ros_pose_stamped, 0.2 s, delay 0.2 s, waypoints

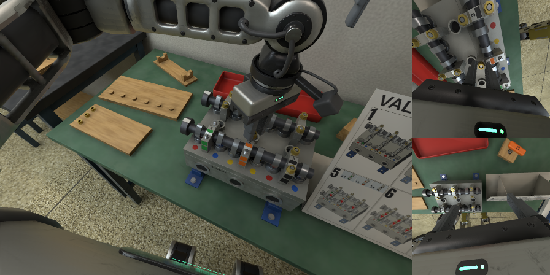R 468 -178 359, 0 0 -100, 0 -100 0, 110. L 366 -18 176, 0 0 -100, -71 70 0, 19. Base. Head 14 53. Camera 111 18 473, 58 15 -80, 25 -97 0
right_pose: {position: {x: 0.4682, y: -0.1781, z: 0.3586}, orientation: {x: -1.000, y: 0.000, z: 0.000, w: 0.000}}
right_gripper: {position: 0.1100}
left_pose: {position: {x: 0.3659, y: -0.0180, z: 0.1757}, orientation: {x: -0.387, y: 0.922, z: 0.000, w: 0.002}}
left_gripper: {position: 0.0193}
base: {forward: 0.0000, left: 0.0000, turn_left: 0.000}
head: {pan: 0.252, tilt: 0.931}

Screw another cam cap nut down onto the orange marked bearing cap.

right_pose: {position: {x: 0.4681, y: -0.1782, z: 0.3591}, orientation: {x: -1.000, y: 0.000, z: 0.000, w: 0.000}}
left_pose: {position: {x: 0.3655, y: -0.0179, z: 0.1761}, orientation: {x: -0.384, y: 0.923, z: 0.000, w: 0.002}}
left_gripper: {position: 0.0083}
base: {forward: 0.0001, left: -0.0001, turn_left: 0.000}
